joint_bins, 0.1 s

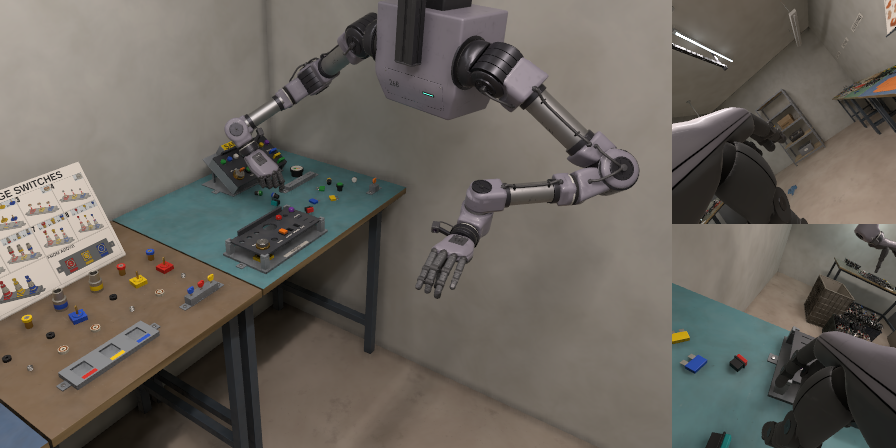R joints -19 56 73 -90 89 64, 214 -467 97, -22 -5 -97, -13 99 -3, 24, tips 15 19 125, 23 73 126, 5 44 74, -11 40 66, -27 38 59. L joints -38 49 137 141 54 -96, 379 373 228, 60 22 -77, -72 -26 -64, 96, tips 15 12 123, 26 -105 124, 5 -106 125, -16 -106 122, -40 -102 103. Torso joints 604. Base. Camera 1211 1053 981, -56 -67 -49, -77 64 1

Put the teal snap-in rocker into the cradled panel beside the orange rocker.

141 121 112 109 143 126 63 128 128 128 128 128 128 128 128 128 128 128 128 128 128 128 128 128 128 128 128 128 255 128 128 128 128 128 128 128 128 128 128 128 128 128 128 128 128 128 128 128
